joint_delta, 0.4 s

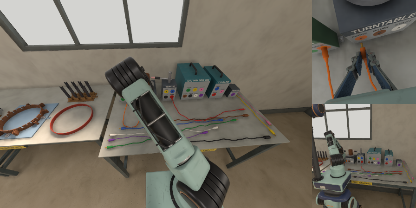R joints -42 52 -27 90 26 21 6, 653 222 842, 43 0 -90, 0 -100 0, 14. Torso joints 344. Base. Head -4 46. Camera 0 129 1481, 69 -5 -72, -7 -100 0

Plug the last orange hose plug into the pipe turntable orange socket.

R515509506479498503491486 B500500500 E501500
